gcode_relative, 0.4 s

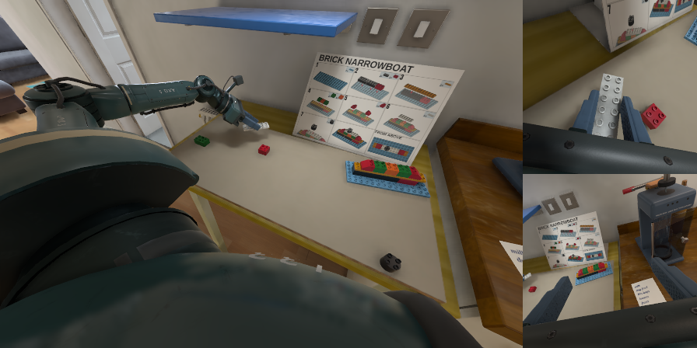R 346 -274 388, 87 33 -38, 34 -94 -5, 110. L 509 448 79, 61 -45 -65, -59 -81 0, 30. Base. Head 41 47. Camera 89 53 422, 51 45 -73, 66 -75 0

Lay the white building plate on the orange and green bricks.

T2 G91 G1 X22.5 Y-90.5 Z11.1 A0.0 B-0.1 C-5.8 S0.9
